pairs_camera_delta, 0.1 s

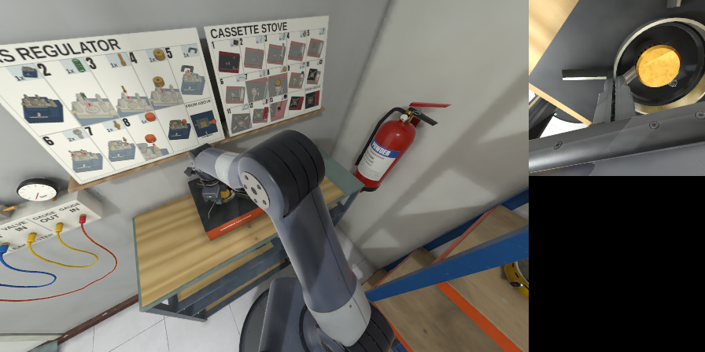R -177 94 685, 0 66 75, 0 -75 66, 1. Base. Camera 1497, 0 -66 -75

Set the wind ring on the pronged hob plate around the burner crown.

position x=+0 y=+2 z=+3 grip=-1 | base forward=+0 left=+0 turn_left=+0.0
